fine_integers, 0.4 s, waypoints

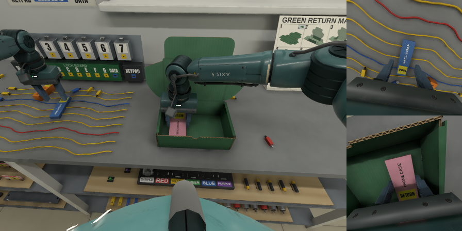R 487 11 22, 1 1 -100, -1 100 1, 56. L 559 485 56, 0 0 -100, -13 99 0, 55. Base. Head 3 46. Camera 110 5 444, 70 4 -71, 6 -100 0
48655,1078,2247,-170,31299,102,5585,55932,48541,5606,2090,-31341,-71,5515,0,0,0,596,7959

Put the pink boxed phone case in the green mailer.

48675,1100,1852,-146,31263,83,4797,55928,48542,5607,2091,-31340,-69,5515,0,-1,0,595,7954
